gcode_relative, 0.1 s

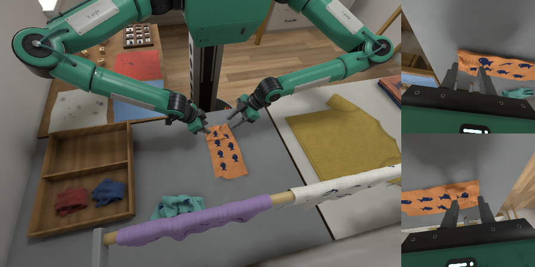R 407 -135 53, 0 57 -82, -100 0 0, 38. L 405 -22 55, -1 -58 -82, 100 0 -1, 39. Base. Camera 826 -283 719, -50 15 -85, 24 97 3

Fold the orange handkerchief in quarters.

T1 G91 G1 X-0.2 Y-0.9 Z-7.9 A0.1 B0.1 C0.0 S37.8
T2 G91 G1 X-0.9 Y-3.5 Z-7.3 A0.0 B0.0 C0.0 S37.2
